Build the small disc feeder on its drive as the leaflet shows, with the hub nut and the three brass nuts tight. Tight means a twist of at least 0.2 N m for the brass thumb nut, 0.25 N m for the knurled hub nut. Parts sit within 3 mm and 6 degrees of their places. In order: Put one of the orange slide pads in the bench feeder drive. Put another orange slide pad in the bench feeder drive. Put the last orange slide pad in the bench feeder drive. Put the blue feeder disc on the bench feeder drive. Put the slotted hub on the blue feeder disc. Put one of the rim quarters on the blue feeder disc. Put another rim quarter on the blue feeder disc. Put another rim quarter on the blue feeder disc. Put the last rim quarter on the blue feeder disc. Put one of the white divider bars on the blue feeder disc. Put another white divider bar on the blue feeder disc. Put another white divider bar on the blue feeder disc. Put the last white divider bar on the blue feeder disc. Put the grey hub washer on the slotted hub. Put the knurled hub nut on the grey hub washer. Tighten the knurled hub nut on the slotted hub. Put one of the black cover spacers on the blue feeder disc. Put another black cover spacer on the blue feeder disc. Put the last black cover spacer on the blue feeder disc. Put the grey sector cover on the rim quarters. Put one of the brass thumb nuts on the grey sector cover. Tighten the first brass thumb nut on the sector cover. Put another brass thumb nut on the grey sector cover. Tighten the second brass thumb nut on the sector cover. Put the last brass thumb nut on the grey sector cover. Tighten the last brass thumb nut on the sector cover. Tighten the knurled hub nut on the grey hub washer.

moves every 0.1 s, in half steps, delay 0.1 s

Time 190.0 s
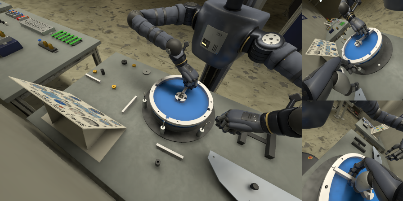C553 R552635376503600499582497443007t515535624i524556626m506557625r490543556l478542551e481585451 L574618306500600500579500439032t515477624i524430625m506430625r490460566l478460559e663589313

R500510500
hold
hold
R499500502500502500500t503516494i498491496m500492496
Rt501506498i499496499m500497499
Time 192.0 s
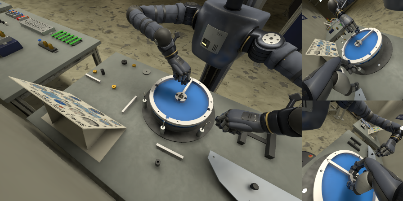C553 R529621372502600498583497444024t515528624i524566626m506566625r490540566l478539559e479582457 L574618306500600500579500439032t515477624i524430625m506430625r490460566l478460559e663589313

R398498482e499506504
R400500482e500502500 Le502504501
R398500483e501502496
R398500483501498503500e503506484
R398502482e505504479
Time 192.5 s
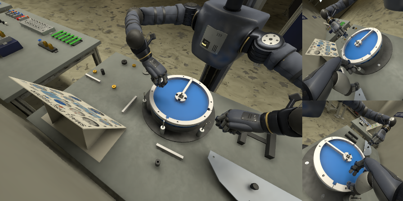C553 R504621368501600499583498445024t515528624i524566626m506566625r490540566l478539559e479584457 L574618306500600500579500439032t515477624i524430625m506430625r490460566l478460559e663589313

R400512482e508504471 Le502498501
R402524483499498502500e510508465
R409540483e513514458
R418556486501498503500
R437576491
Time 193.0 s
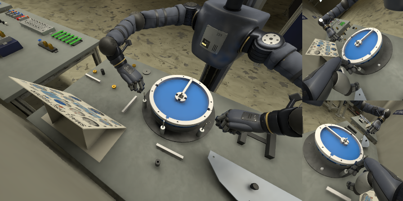C553 R479629363501600499584499446024t515528624i524566626m506566625r490540566l478539559e482587447 L574618306500600500579500439032t515477624i524430625m506430625r490460566l478460559e663589313

R456584493501498503500
R474574495
R489556496
R498536499
R500520500
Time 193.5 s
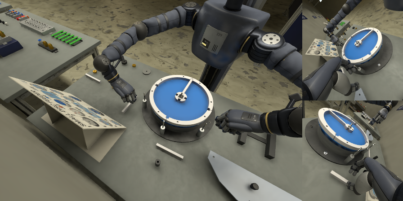C553 R473647362500600500585500447024t515528624i524566626m506566625r490540566l478539559e486595441 L574618306500600500579500439032t515477624i524430625m506430625r490460566l478460559e663589313

R500510500
hold
R500500500
hold
hold
R500512500
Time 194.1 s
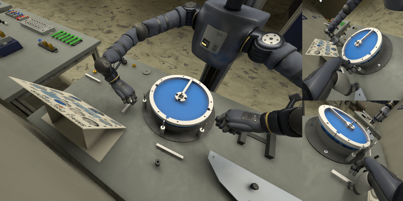C553 R473648362500600500585500447024t515528624i524566626m506566625r490540566l478539559e486596441 L574618306500600500579500439032t515477624i524430625m506430625r490460566l478460559e663589313

R500524500
R500532500
R500532500e504510495
R500526500e503506497
R499518502t500503500i500494499m500496500
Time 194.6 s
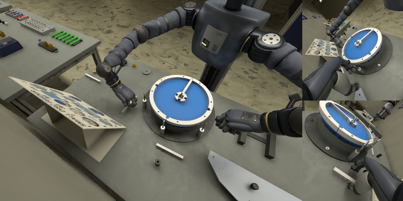C553 R472655362500600500585500447024t515528624i524566626m506566625r490540566l478539559e487599440 L574618306500600500579500439032t515477624i524430625m506430625r490460566l478460559e663589313

Rt500504500m500495500
R500502500t500504500i500494500m500495500
Rt500504500i500496500m500495500
Rt500503500i500496500m500495500
Rt500504500i500495500m500495500
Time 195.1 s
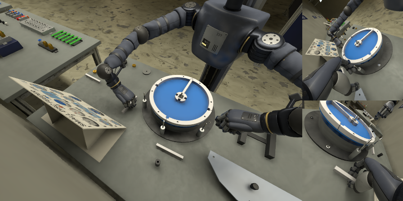C553 R473657362500600500585500447011t515533624i524558625m506558626r490540566l478539559e487599439 L574618306500600500579500439032t515477624i524430625m506430625r490460566l478460559e663589313

Rt500499500i500495500m501500500
Rt500504499i499499499m500498499
Rt501513496i498496498m500494497r500500498l501500498
Rt502521493i498493497m499491496r500500497
Rt502521492i498491496m499490495r500500497l501500497
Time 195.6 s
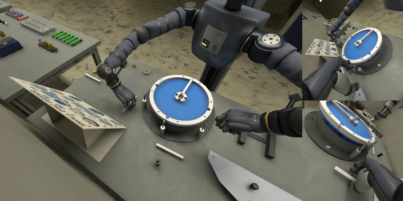C553 R472657362500600500585500447007t515534624i523557625m506557625r490540564l479540558e487599439 L574618306500600500579500439032t515477624i524430625m506430625r490460566l478460559e663589313

Ri498489496m499489495r500500497
Rr500500497l500500498
R500496500r500500497l500500498
R500470500r500500497l500500498
R502440501
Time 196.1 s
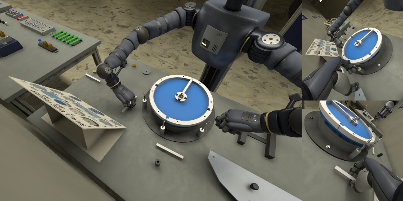C553 R472654362500600500585500447007t515535624i523556625m506556625r490540559l479540554e486598440 L574618306500600500579500439032t515477624i524430625m506430625r490460566l478460559e663589313

R507416498r500501498l500501498
R512402496e492450506
R522398491e494444504
R534402487r499501499l500501499
R551414480
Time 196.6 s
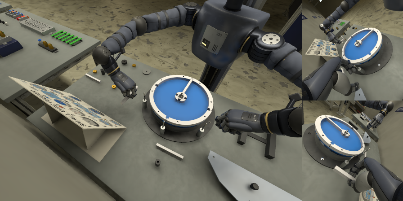C553 R477629360500600500585500447007t515535624i523556625m506556625r490541557l478541552e484586442 L574618306500600500579500439032t515477624i524430625m506430625r490460566l478460559e663589313

R566426474
R581446469r500501499l500501499
R590462466
R595480463e511484481
R597492464e512486477
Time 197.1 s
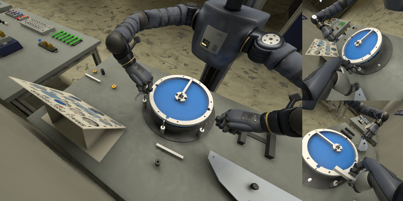C553 R502616351500600500585500447007t515535624i523556625m506556625r490542556l478542551e487580438 L574618306500600500579500439032t515477624i524430625m506430625r490460566l478460559e663589313

R597502464e515494476
R597510464
R593524465
R584538466
R559546476
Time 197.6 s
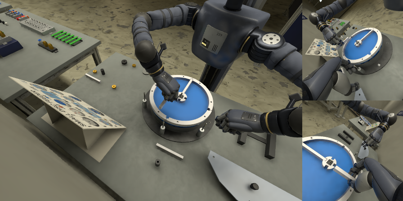C553 R525621342500600500585500447007t515535624i523556625m506556625r490542556l478542551e492581429 L574618306500600500579500439032t515477624i524430625m506430625r490460566l478460559e663589313

R534546488
R513538498e501514496
R502524501
R498510499
R500504500
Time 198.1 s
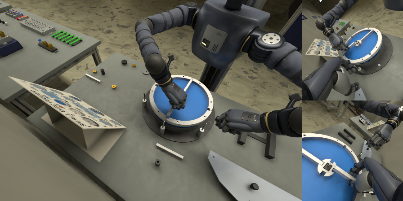C553 R529629340500600500585500447007t515535624i523556625m506556625r490542556l478542551e493585428 L574618306500600500579500439032t515477624i524430625m506430625r490460566l478460559e663589313

hold
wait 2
Rt501519493r500501500
hold
hold
R499500502501502498500
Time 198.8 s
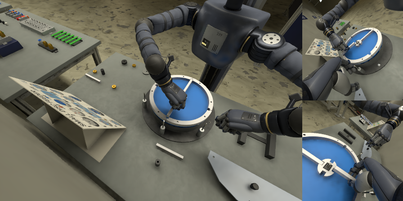C553 R529629340500600500585500447007t515535624i523556625m506556625r490543556l478542551e493585428 L574618306500600500579500439032t515477624i524430625m506430625r490460566l478460559e663589313

R499504504503502492500
R499506504503500491500
R499508502
R500508500
R499506497
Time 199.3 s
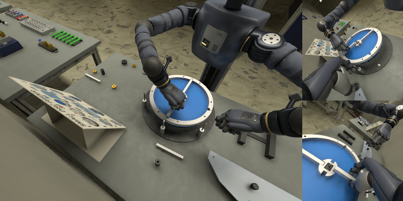C553 R529631341505600502584497447007t515535624i523556625m506556625r490543556l478542551e493587428 L574618306500600500579500439032t515477624i524430625m506430625r490460566l478460559e663589313

R499504497
R500504500497500501500
R499506502494500504500
R501508504492500504500
R502510505495500502500
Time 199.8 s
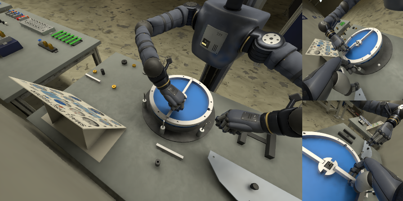C553 R529633341503600498585496447007t515535624i523556625m506556625r490543556l478542551e492588429 L574618306500600500579500439032t515477624i524430625m506430625r490460566l478460559e663589313

R501512503
R500512500
R500512500
R500508500
hold
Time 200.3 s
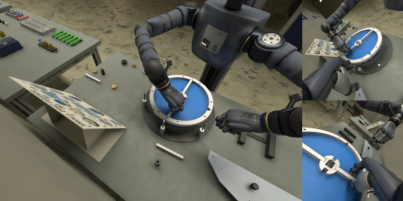C553 R529636341502600497585497447007t514535624i523556625m506556625r490543556l478542551e492590430 L574618306500600500579500439032t515477624i524430625m506430625r490460566l478460559e663589313

hold
hold
Rt500511497i499494498m500494497
Rt500501500i500499500m500499500
Rt500499500i500501500m500501500
R499500502t500498500i500503500m500503500
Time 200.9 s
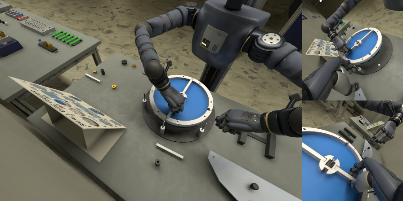C553 R529636341502600497585497447010t514533624i523557626m506557626r490543556l478542551e492590430 L574618306500600500579500439032t515477624i524430625m506430625r490460566l478460559e663589313

Rt500497500i500504500m500504500
Rt500494500i500508500m500508500r500499502l500499501
Rt501496500r500497503l500499502
Rr500498506l501498505
R499496502l501499503
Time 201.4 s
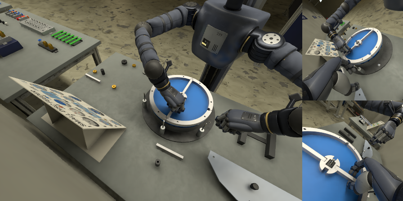C553 R529636341502600497585497447023t515528624i523566626m506566626r490540560l478541553e491590430 L574618306500600500579500439032t515477624i524430625m506430625r490460566l478460559e663589313

R494474506500504500500r500500503l501499505
R482454515500508500500r500500502l500499504e485468520
R458460541500516500500r500500502e467472552
R433480564500526500500r500500502e455480588
R419494575500532500500r500500502
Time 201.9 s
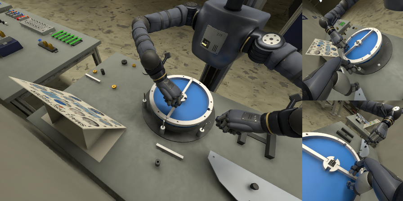C553 R518628351501600497575497434024t515527624i523566626m506566626r490540565l478539559e485584441 L574618306500600500579500439032t515477624i524430625m506430625r490460566l478460559e663589313

R418498577502532501500l501500501
R419498574502532501500r500500501
R420500572502532501500e478492598
R420502572502532501500e486492590
R416500570502532501500e492492590
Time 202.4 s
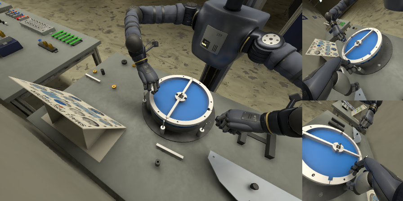C553 R496628371500600498552498415024t515527624i523566626m506566626r490540566l479539560e477583468 L574618306500600500579500439032t515477624i524430625m506430625r490460566l478460559e663589313

R413500567500532500500e497496582
R412498565500530500500e501500577
R409500561502530501500e504500567
R406500556502532501500e505498553
R405502554502532501500e506500544
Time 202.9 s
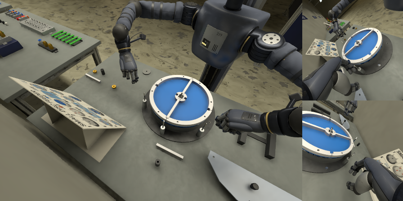C553 R473628386500600498527498404024t515527624i523566626m506566626r490540566l479539560e477582487 L574618306500600500579500439032t515477624i524430625m506430625r490460566l478460559e663589313

R404500551502532501500e507498541
R401500548503532499500e505500527
R400498544500532500500e503500516
R401500542500532500500e502496511
R399500541502532501500
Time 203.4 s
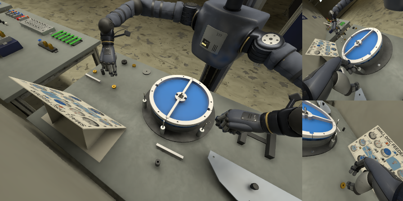C553 R443628399500600499494499400024t515527624i523566626m506566626r490540566l479539560e479582494 L574618306500600500579500439032t515477624i524430625m506430625r490460566l478460559e663589313

R398502543502532501500
R401506542502532501500
R401514540499532502500
R402524538499532502500
R412544535502532501500
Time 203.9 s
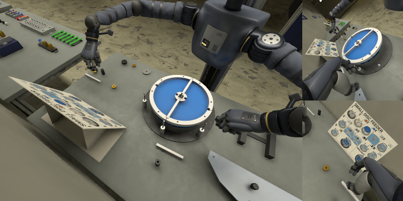C553 R416632410500600499465500406024t515527624i523566626m506566626r490540566l479539560e478584491 L574618306500600500579500439032t515477624i524430625m506430625r490460566l478460559e663589313

R426562531502530501500e496516475
R451568519501524503500
R476558509501520503500
R493542502499514502500
R497526501499508502500
